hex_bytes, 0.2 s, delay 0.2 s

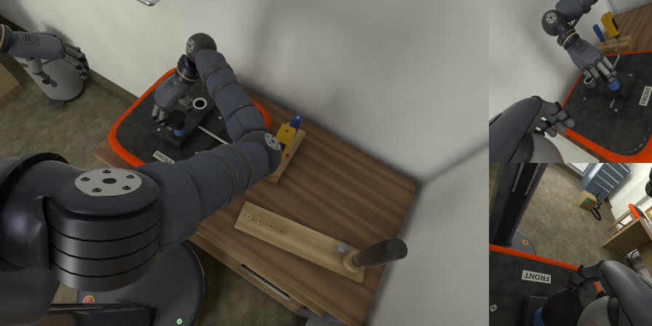R -154 724 482, -1 100 1, -86 0 -51, 50, tips 15 13 125, 24 79 125, 6 79 125, -10 40 66, -21 39 60. L -404 603 506, 10 99 4, -92 10 -37, 61, tips 15 -9 125, 21 -85 126, 4 -85 125, -12 -86 122, -27 -88 109. Base. Camera 902, 5 90 43, 100 -6 0

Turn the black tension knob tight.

8038027F780A7EDD1CAA580C8917E57FF7AF7F38007B87F18008007E78088017DA8027FD8008008008005CD800800800800800800800800800800800800800800800800800800
